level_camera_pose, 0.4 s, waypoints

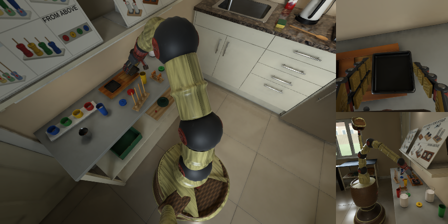R -252 619 737, -48 81 34, 66 8 75, 81. Base. Camera 684, 0 85 52, 100 0 0
R437655434452581534566508575081 B500500500

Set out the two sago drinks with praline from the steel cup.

R427654426449581529559509580076
